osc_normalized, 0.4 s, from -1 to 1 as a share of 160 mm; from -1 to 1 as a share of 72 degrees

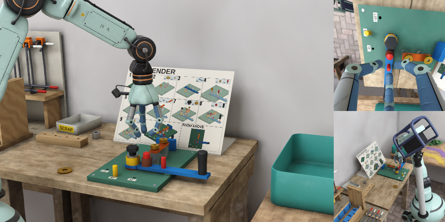R 318 -317 125, 0 -1 -100, 90 -43 0, 27, tips 0 -25 146, 18 10 145, -17 10 145. Base. Camera -929 -970 570, 88 41 -26, 42 -91 -2

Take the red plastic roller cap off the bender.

[0.012, -0.003, -0.337, 0.000, 0.000, 0.000, 0.49, 0.000, -0.059, 0.024, 0.089, 0.053, 0.037, -0.087, 0.051, 0.038, 0.000, 0.000, 0.000]
